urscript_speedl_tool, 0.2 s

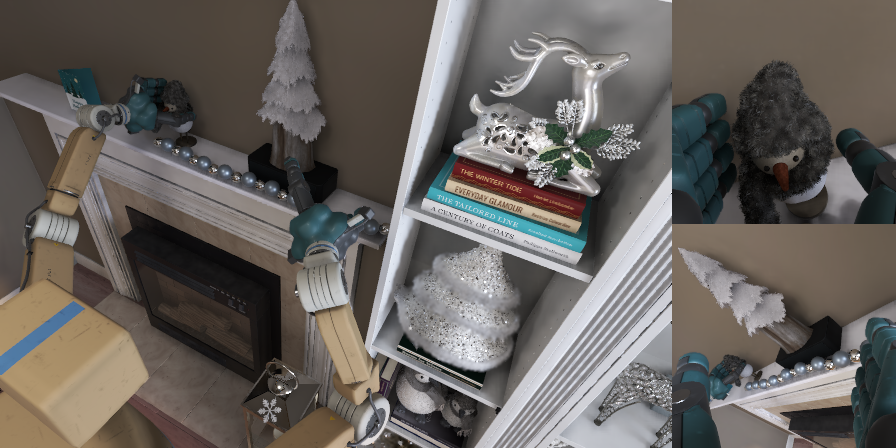R 8 561 726, -4 8 100, 64 76 -3, 156, tips 0 -96 181, 43 93 184, 14 93 184, -14 93 184, -43 93 184. L -478 653 1286, 50 22 84, 81 22 -54, 113, tips 0 71 181, 43 -69 184, 14 -69 184, -14 -69 184, -43 -69 184. Camera 2107, 5 66 75, 100 -8 0

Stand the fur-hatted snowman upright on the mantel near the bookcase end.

speedl(in_tool([-0.002, -0.002, 0.000, 0.00, 0.00, 0.00]), a=5) # right
rq_move(0) # right
set_thumb([0.000, 0.000, 0.000]) # right
set_index([0.000, 0.000, 0.000]) # right
set_middle([0.000, 0.000, 0.000]) # right
set_ring([0.000, 0.000, 0.000]) # right
set_little([0.000, 0.000, 0.000]) # right
speedl(in_tool([-0.018, 0.010, 0.013, 0.02, -0.04, -0.01]), a=5) # left
rq_move(70) # left
set_thumb([0.000, 0.000, 0.000]) # left
set_index([0.000, 0.000, 0.000]) # left
set_middle([0.000, 0.000, 0.000]) # left
set_ring([0.000, 0.000, 0.000]) # left
set_little([0.000, 0.000, 0.000]) # left
